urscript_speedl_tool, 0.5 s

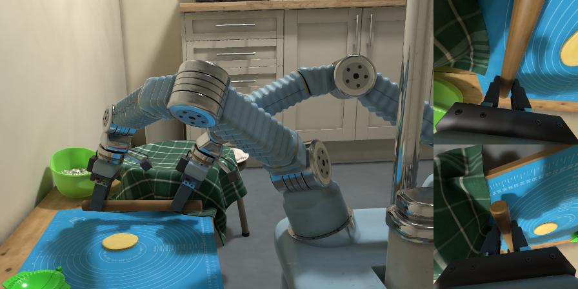R -108 409 980, -49 87 3, -6 0 -100, 26. L -309 410 992, -34 94 1, -6 -1 -100, 26. Camera 457, -1 26 97, 100 3 0

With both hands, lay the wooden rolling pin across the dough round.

speedl(in_tool([-0.053, 0.152, -0.033, 0.00, 0.00, 0.00]), a=5) # right
rq_move(255) # right
speedl(in_tool([-0.048, 0.152, -0.041, 0.00, 0.00, 0.00]), a=5) # left
rq_move(255) # left
